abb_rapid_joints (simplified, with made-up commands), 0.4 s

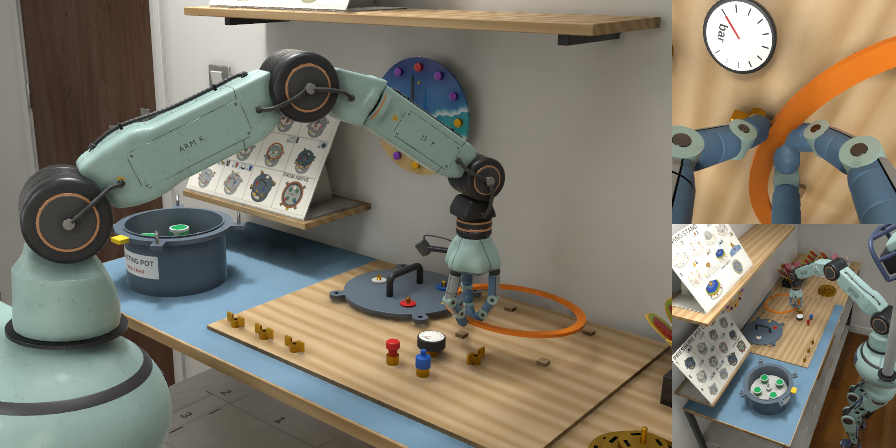R joints 26 55 65 2 55 -14, 574 -286 82, 0 -1 -100, 98 -22 0, 5, tips 0 -18 145, 5 5 145, -4 4 146. Torso joints 313. Base. Camera -560 -1015 658, 70 65 -29, 68 -74 0
MoveAbsJ [25.9,55.4,64.7,1.8,55.2,-14.1], v10, fine, tool0;
g_MoveTo 4.7;
Set_thumb [0.0,-18.1,145.3];
Set_index [5.4,5.0,145.4];
Set_middle [-3.6,4.4,146.0];
Set_torso [313.2];
Set_base [0.0,0.0,0.0];

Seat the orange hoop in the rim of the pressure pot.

MoveAbsJ [25.9,39.8,89.6,2.5,45.9,-23.4], v300, fine, tool0;
g_MoveTo 49.3;
Set_thumb [0.0,17.9,119.3];
Set_index [-33.0,-19.4,98.8];
Set_middle [35.7,-20.4,96.3];
Set_base [0.0,0.1,0.0];
